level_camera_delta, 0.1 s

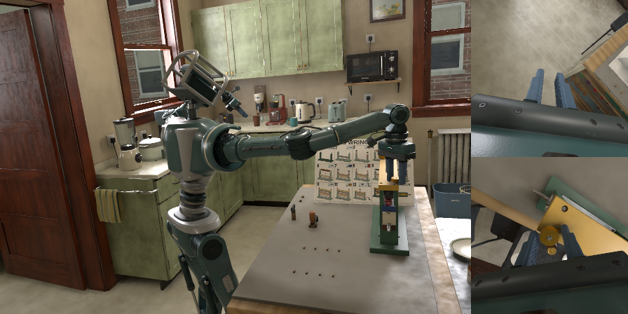R 475 396 1152, 0 100 0, -38 0 93, 38. L 27 269 2134, 62 76 20, 30 0 -95, 20. Base. Camera 655, -2 23 97, 100 10 0

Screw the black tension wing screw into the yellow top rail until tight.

R500488500500500500500 L500500500 B500500500
